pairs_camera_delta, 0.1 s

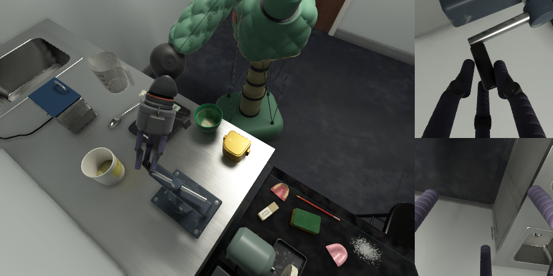R -173 -677 770, 3 48 88, 15 87 -47, 102. L -150 62 521, -27 93 26, 92 33 -20, 27. Camera 1648, -3 -48 -88

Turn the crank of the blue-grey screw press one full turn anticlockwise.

R: position x=+0 y=+1 z=+0 grip=+1 | L: position x=-1 y=+6 z=-4 rotation rx=-0.5 ry=+0.2 rz=+0.4 grip=-27
